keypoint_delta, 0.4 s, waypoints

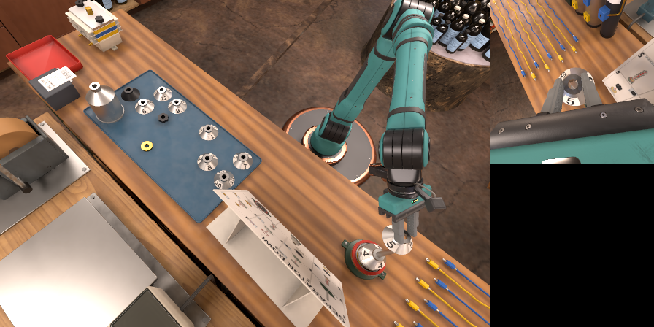R 437 604 140, 30 72 -63, -90 0 -43, 31. Base. Camera 874, 7 88 46, 100 -8 0

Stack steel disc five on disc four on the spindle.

R522528479492498496510498503 B500500500
